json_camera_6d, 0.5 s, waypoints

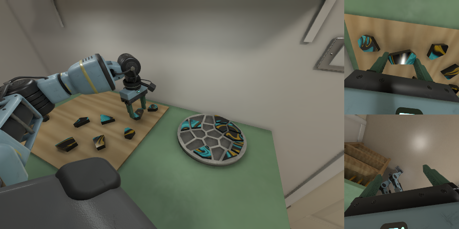R 459 376 -29, -1 79 61, 34 58 -74, 110. L -157 -17 611, 0 79 62, -51 53 -68, 69. Base. Head 40 38. Camera 421, 0 -79 -61
{"right": {"position": [0.459, 0.376, -0.029], "rotation": [0.939, -0.208, 0.275, 0.345, 0.579, -0.739], "gripper": 0.110}, "left": {"position": [-0.157, -0.017, 0.611], "rotation": [0.860, 0.317, -0.400, -0.510, 0.532, -0.676], "gripper": 0.069}, "base": [0.000, 0.000, 0.000], "head": [0.700, 0.662]}

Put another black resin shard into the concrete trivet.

{"right": {"position": [0.459, 0.376, -0.028], "rotation": [0.939, -0.208, 0.275, 0.345, 0.579, -0.739], "gripper": 0.110}, "left": {"position": [-0.097, -0.010, 0.565], "rotation": [1.000, -0.014, 0.018, 0.022, 0.614, -0.789], "gripper": 0.059}, "base": [0.000, 0.001, -0.001], "head": [0.699, 0.662]}
